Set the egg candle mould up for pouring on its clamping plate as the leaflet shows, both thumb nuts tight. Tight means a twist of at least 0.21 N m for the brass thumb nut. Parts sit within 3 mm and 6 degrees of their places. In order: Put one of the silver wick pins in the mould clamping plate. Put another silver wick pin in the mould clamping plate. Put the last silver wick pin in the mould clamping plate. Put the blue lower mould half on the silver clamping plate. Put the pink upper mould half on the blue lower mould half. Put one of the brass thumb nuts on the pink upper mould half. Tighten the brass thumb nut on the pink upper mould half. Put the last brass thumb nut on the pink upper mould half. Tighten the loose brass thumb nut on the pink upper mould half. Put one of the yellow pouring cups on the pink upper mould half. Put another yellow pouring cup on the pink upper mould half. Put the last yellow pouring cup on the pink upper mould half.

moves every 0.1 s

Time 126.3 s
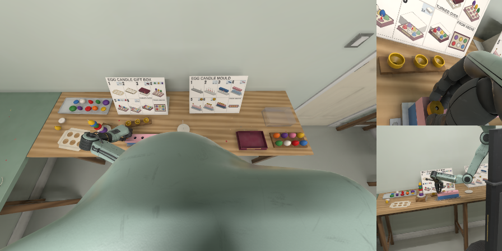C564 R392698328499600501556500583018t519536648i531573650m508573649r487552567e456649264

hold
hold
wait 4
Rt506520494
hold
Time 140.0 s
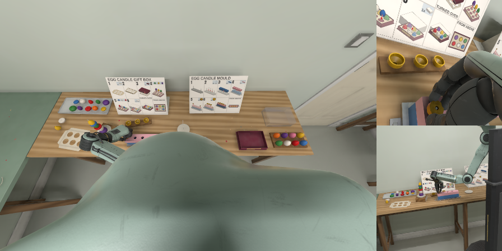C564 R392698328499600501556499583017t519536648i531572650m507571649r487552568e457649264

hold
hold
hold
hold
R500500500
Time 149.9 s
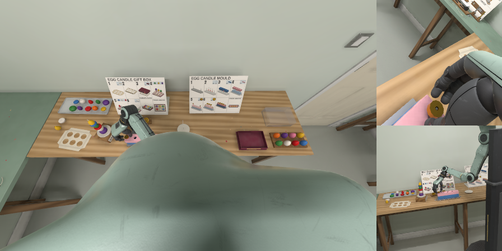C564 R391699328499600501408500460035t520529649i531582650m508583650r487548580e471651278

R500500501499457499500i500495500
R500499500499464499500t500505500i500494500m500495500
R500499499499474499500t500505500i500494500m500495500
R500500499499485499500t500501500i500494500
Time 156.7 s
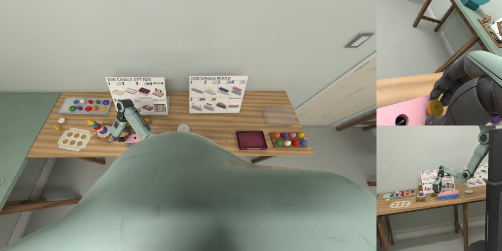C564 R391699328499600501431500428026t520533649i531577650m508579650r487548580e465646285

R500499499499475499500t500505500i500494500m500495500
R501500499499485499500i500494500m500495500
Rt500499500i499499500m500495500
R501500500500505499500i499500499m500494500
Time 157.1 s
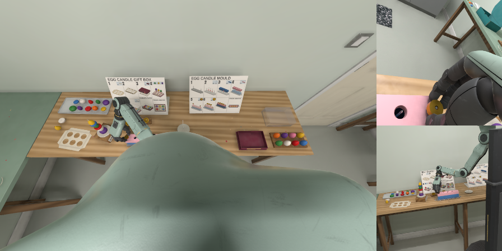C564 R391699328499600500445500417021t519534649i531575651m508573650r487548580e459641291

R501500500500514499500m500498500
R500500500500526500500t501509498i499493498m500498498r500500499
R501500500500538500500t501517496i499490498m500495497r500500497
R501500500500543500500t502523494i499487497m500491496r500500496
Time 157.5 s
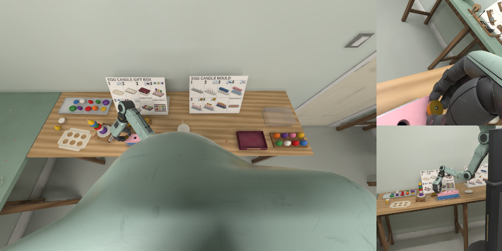C564 R391699328500600500414500449019t518535649i531574650m508573650r487549578e467647283

R501500500500542500500t503522494
R500500499500540501500t504521494m499490496r500500497
R500500499501538501500t505520494r500500497
R500500499501535500500r500500497
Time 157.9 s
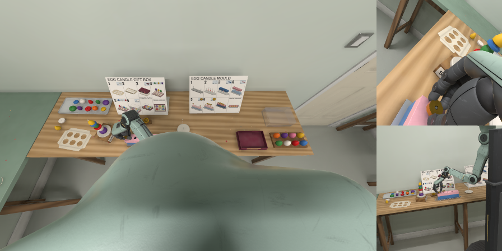C564 R391699328500600500400500506017t517536649i532573651m508572650r487549574e477654269

R500500499500533500500m500492496r500501497
R499500499500532501500t506521494r500501497
R499500499501531500500
R499500499501530500500m500493497r500501497
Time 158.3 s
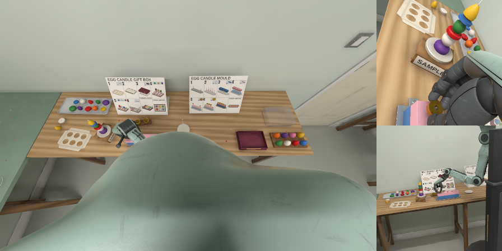C564 R391699328500600500414500552017t517536649i532572650m508571649r487550571e481657260

R499500499501530500500
R498500499501530500500
R498500499501530500500t507521494i497489496r500501498
R498500499500529500500
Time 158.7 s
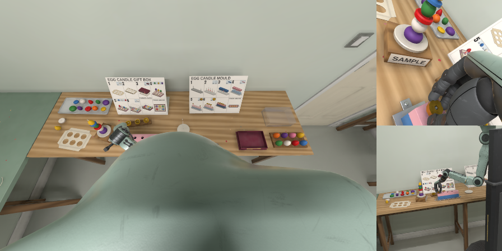C564 R391699328500600500446500584017t518536649i532573650m508571649r487551568e481657257

R498500500500530500500
R498500500500532500500
R498500500500534500500
R497500500500535500500
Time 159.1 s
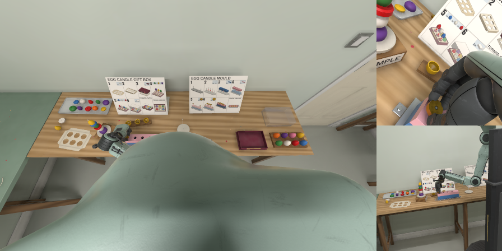C564 R392699328499600499492500600017t518536649i532573650m508571649r487551567e475656258

R497500500500538499500
R497500500500540499500
R497500501501537499500t508521493
R497500501500528499500
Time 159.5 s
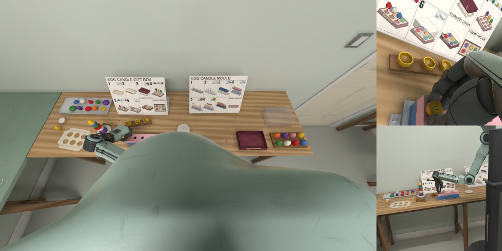C564 R392699328500600500546500589017t518536649i532572650m508571649r487551567e461651263

R497500501500518500500
hold
R498499502500502500500
hold
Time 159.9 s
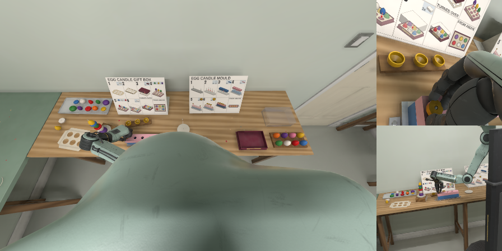C564 R392699328500600500556500583017t519536649i532573650m508571649r487551567e456649265

hold
R500500500
hold
R499500501
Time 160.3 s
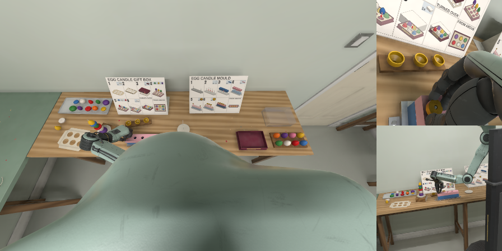C564 R392699328500600500556500583017t520536649i532573650m508570649r487551567e457649264

hold
R500500500
hold
hold
Rt505521494i497487496m500495498
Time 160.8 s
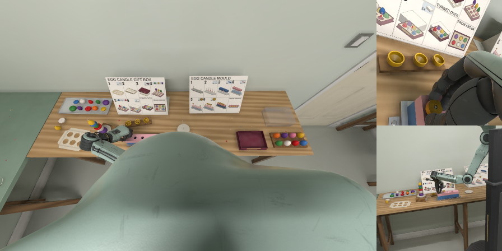C564 R392699327500600500556500583017t521536649i532574650m508570649r487551567e457649264

R500500500
hold
hold
hold
R498500502500499500500t503518495i497488496m500496498
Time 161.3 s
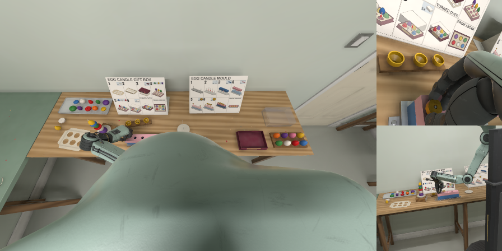C564 R392699327500600500556500583017t521536649i532574651m508570649r487551567e457649264

R497500503500498500500t501508498i499495498m500498499
R497500503500492500500t501500500i500501500m500501500
R497500502500484500500t501500500
R497500502500473501500t501500500m500501500
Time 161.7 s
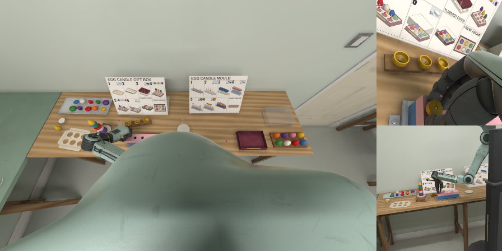C564 R392699328501600500544500590020t520534649i532575651m508572649r487551567e459651263

R498500502500463501500t501500500i500501500
R499500500500461501500t501498500i500503500m500502500
R499500500500463501500t500495500i500507500m500508500r500499502
R499500500501465501500t500492499i499508499m501512500r500499506
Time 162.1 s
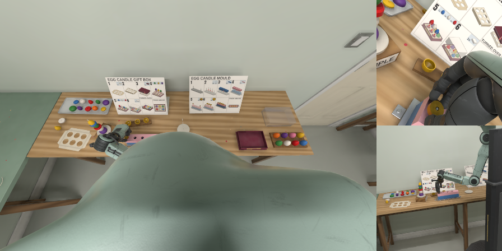C564 R391699328500600499489501599025t521532649i532578651m508575649r487551567e473656259

R500500500501467501500t499495500m501511500r500498509
R501500500500469500500t499499500m500504501r500498508
R502500500500470500500t499502500r500499506
R502501500500471501500m500498500r500499504
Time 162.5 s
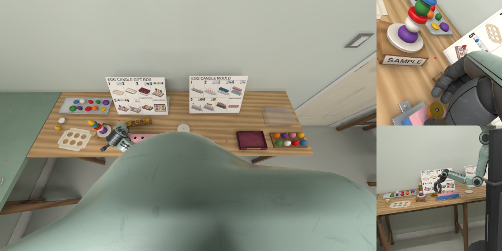C564 R391698328501600500444500583037t520528649i531584650m508584650r487548577e481657257

R501501500499471501500
R500500500499471500500
R500500500500471500500i500499500
R500501500500470500500
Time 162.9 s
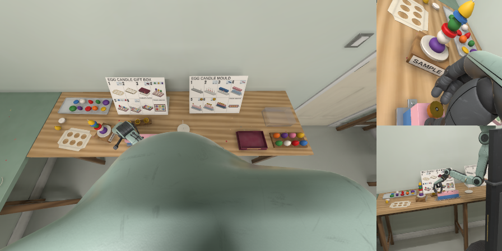C564 R391698328500600501413500550035t520529649i531584650m508583650r487548579e482657260

R501501500499469500500
R501500500499469500500
R500500500499468500500
R500501501499465500500
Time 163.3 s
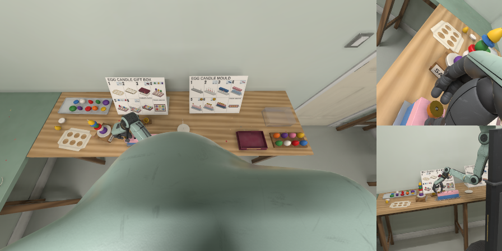C564 R391699328500600501400500503035t520529649i531583650m509583650r487548579e477655268

R501501501499463499500
R501500500499461499500t500502500i500499500m500498500
R500500500499458499500t500505500i500496500m500495500
R500500500500456499500
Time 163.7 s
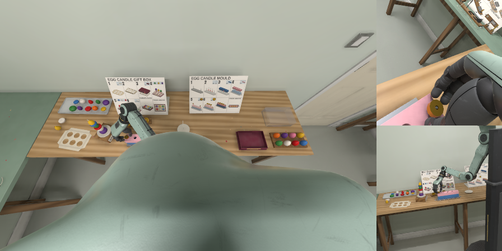C564 R391699328499600501416500446032t520531649i531582650m509581650r487548579e468648282

R500499499499463499500t500504500i500496500m500495500
R500499499499474499500t500504500i500496500m500495500
R501499499499486499500t500504500i500496500m500495500
Rt499499500i500496500m500495500
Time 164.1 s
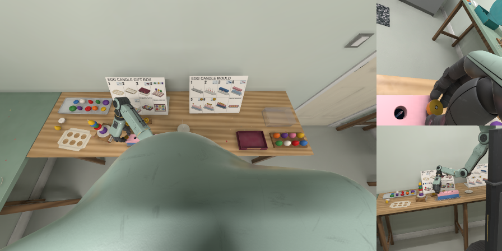C564 R391699328499600500445500417022t520534649i531576650m509575650r487548579e459641290

R501500500500505499500i500496500m499500500
R500500500500514499500i500496500
R501500500500526500500t500507499i499499500m500497499
R501501500500537500500t501514497i499496499m500493498r500501497
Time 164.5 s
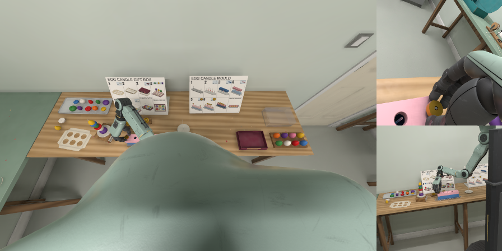C564 R391699328500600500428500430021t519534649i531574650m508575650r487548579e464645287

R500500500500542500500t502521494i498493497m500490496r500500496
R500500500501541500500i498492497
R499500500501540501500i498491497m499490496r500500497
R499500500501538501500t502518495r500500497
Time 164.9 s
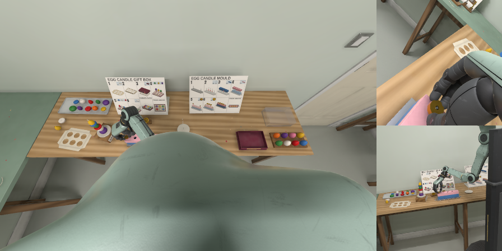C564 R391699328501600500401500486017t519537648i531574650m508573649r487548575e475653272

R500500500501535501500r500500497
R499500500501532500500r500501497
R499500500500531500500r500501497
R499500500500531500500
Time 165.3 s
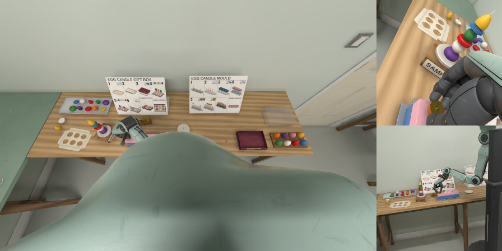C564 R391699328500600499407500536017t519536649i531573650m507572649r487549571e481656262

R499500500501530500500t502519494r500501497
R499500500501529500500
R499500500501529500500
R499500501501529500500r500502499
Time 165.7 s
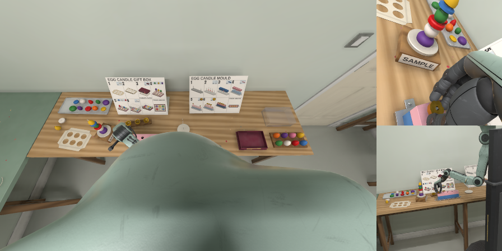C564 R391699328500600500433500574017t519537648i530573649m507572649r487550569e482657257

R499500501500529500500
R499500500500530500500
R499500500500532499500
R499500501500533499500
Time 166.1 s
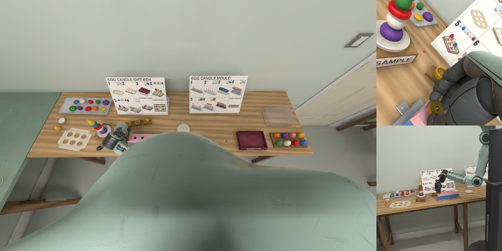C564 R391699328499600500473500596017t518537648i530573649m507572649r487552568e477657257

R499500501500534499500
R499500500500537499500
R499501501499540499500
R499500501499537499500
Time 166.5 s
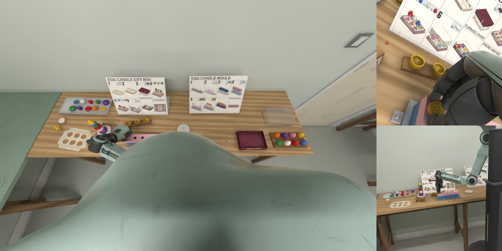C564 R391699328499600500529500596017t518536648i530573649m507572649r487552568e464653261

R499500500500528499500
R499500500500518499500
R500500501499508499500
hold
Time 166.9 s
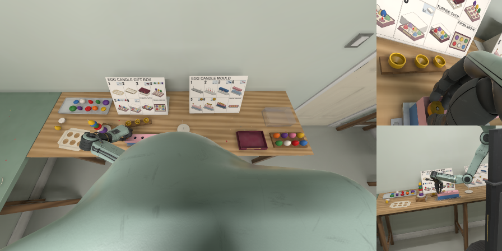C564 R391699328499600501556500583017t518537648i530573649m507572649r487552568e456649264

hold
R500500500500500500500
hold
hold
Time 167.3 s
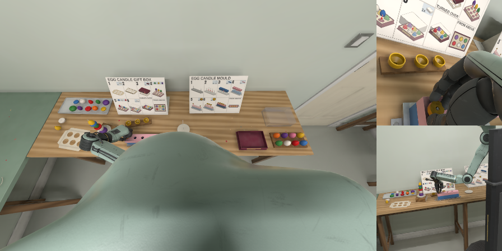C564 R391699328499600501556499583017t518537648i530573649m507572649r487552568e456649264

hold
R500500500500500500500
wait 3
R500500501499499499500t503515496i499494498m500493497
R500500501499497499500t501505499i500498499m500498499
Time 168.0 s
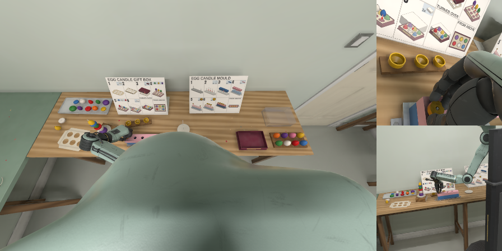C564 R391699328500600501555500583017t518537648i530573649m507572649r487552568e456649264

R500500501499492500500t500499500i500501500m500501500
R500500501500484500500
R500500500500473500500i500501500m500501500
R500501500500464500500t500500499i500501500m500501500
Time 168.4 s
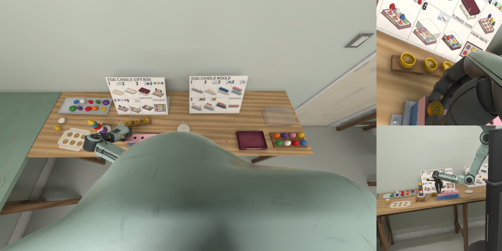C564 R391699328500600500533500594021t518534649i531574650m507573650r487552568e463652262

R500500500500461500500t500498500i500503500m500503500
R500500500500463501500t500494500i500507500m500510500r500499503
R500500500500465501500t501493500i500507500m501511500r500499506
R501501500500467501500t501495500m501507500r500499506
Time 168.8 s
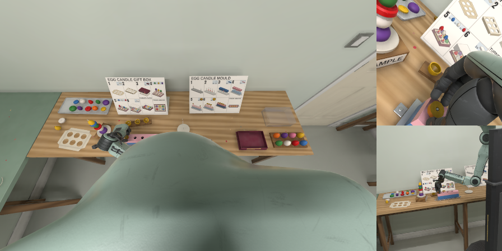C564 R391699328501600500476500597033t518529648i531580649m507582650r487551571e476656258

R501500500500469501500t501499500i500503500m501502500r500499506
R501500500500470501500t501502500m501499500r500498505
R500501500500471501500r500498505
R500501500500471500500m500499500
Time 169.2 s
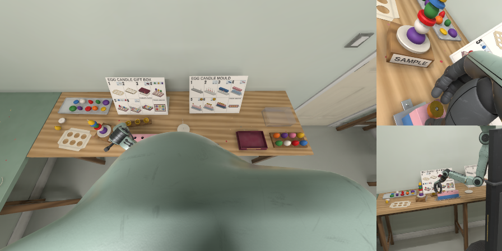C564 R391699328500600500435500576035t519529648i531583649m508584650r487549578e482657257

R500500500500471500500
R500500501499471501500
R501500501499470501500
R501500500500469500500
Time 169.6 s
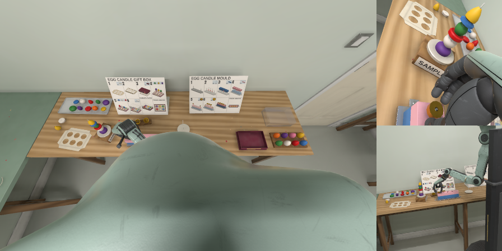C564 R391699328500600500408500539035t520529648i531583649m508583650r487548579e481657261

R500500500500469500500
R500501500499468500500
R500501500499465499500
R500500500499462499500
